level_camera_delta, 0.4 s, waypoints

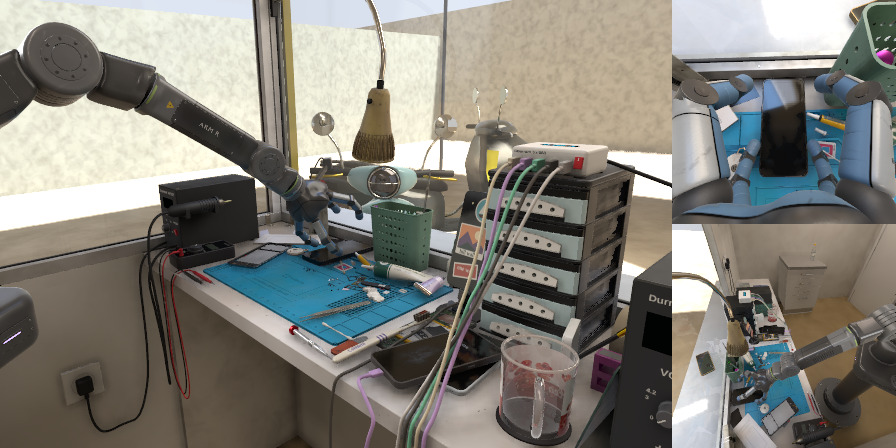R -4 288 1037, 57 67 47, 7 52 -85, 108, tips 0 -55 146, 55 0 147, -8 68 146, -69 8 146. Camera 361, -1 26 96, 100 3 0

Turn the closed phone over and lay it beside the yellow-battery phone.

R486488488501500498501t500493500i507500500m508495501r507492501
